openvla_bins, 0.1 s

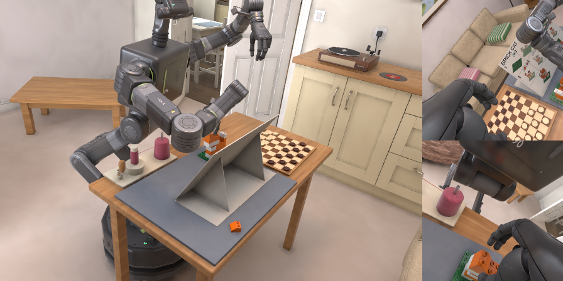R -5 -49 1358, -8 87 49, -69 -40 60, 46, tips 15 16 125, 24 77 126, 7 77 126, -10 41 62, -21 40 56. L 196 -372 1432, -8 87 48, -38 -47 79, 46, tips 15 -16 124, 24 -77 125, 6 -77 125, -10 -40 66, -21 -39 60. Base. Camera 785, 8 -87 -49

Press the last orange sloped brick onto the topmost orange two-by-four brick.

135 122 112 130 135 130 124 128 129 128 128 128 128 128 128 128 128 127 129 128 128 130 128 128 128 128 128 128 123 128 128 128 128 128 128 128 128 128 128 128 128 128 128 128 128 128 128
